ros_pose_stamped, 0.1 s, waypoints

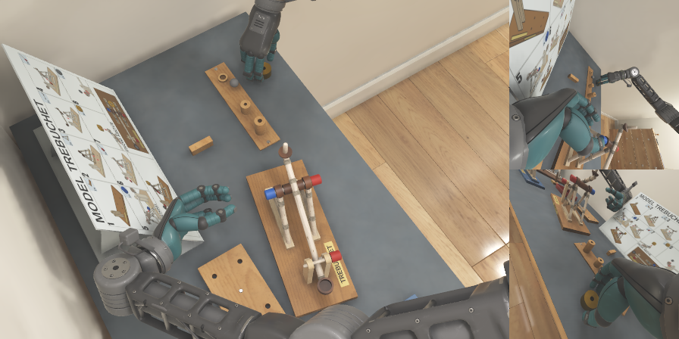R 607 -225 24, 0 0 -100, 13 99 0, 45, tips 15 17 124, 24 77 126, 6 77 125, -10 40 66. L 525 165 163, -77 -64 -1, -56 66 50, 30, tips 15 -24 124, 24 -69 125, 7 -70 125, -10 -40 66. Base. Camera 288 535 1108, 20 -42 -89, -93 -36 -4
right_pose: {position: {x: 0.6073, y: -0.2247, z: 0.0238}, orientation: {x: -0.066, y: -0.998, z: -0.001, w: 0.001}}
right_gripper: {position: 0.0448}
right_thumb: {thumb_x: 0.0150, thumb_y: 0.0173, thumb_z: 0.1244}
right_index: {index_x: 0.0236, index_y: 0.0771, index_z: 0.1255}
right_middle: {middle_x: 0.0059, middle_y: 0.0772, middle_z: 0.1252}
right_ring: {ring_x: -0.0099, ring_y: 0.0403, ring_z: 0.0659}
left_pose: {position: {x: 0.5248, y: 0.1649, z: 0.1635}, orientation: {x: 0.405, y: -0.583, z: 0.060, w: 0.702}}
left_gripper: {position: 0.0303}
left_thumb: {thumb_x: 0.0155, thumb_y: -0.0241, thumb_z: 0.1239}
left_index: {index_x: 0.0241, index_y: -0.0692, index_z: 0.1252}
left_middle: {middle_x: 0.0068, middle_y: -0.0696, middle_z: 0.1253}
left_ring: {ring_x: -0.0100, ring_y: -0.0403, ring_z: 0.0660}
base: {forward: 0.0000, left: 0.0000, turn_left: 0.000}

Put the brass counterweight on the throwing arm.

right_pose: {position: {x: 0.6082, y: -0.2247, z: 0.0199}, orientation: {x: -0.067, y: -0.998, z: 0.002, w: 0.003}}
right_gripper: {position: 0.0436}
right_thumb: {thumb_x: 0.0149, thumb_y: 0.0184, thumb_z: 0.1243}
right_index: {index_x: 0.0240, index_y: 0.0755, index_z: 0.1255}
right_middle: {middle_x: 0.0059, middle_y: 0.0756, middle_z: 0.1252}
right_ring: {ring_x: -0.0100, ring_y: 0.0402, ring_z: 0.0650}
left_pose: {position: {x: 0.5247, y: 0.1644, z: 0.1635}, orientation: {x: 0.403, y: -0.584, z: 0.057, w: 0.703}}
left_gripper: {position: 0.0315}
left_thumb: {thumb_x: 0.0155, thumb_y: -0.0242, thumb_z: 0.1239}
left_index: {index_x: 0.0233, index_y: -0.0699, index_z: 0.1248}
left_middle: {middle_x: 0.0068, middle_y: -0.0703, middle_z: 0.1251}
left_ring: {ring_x: -0.0100, ring_y: -0.0401, ring_z: 0.0658}
base: {forward: 0.0004, left: -0.0002, turn_left: 0.000}
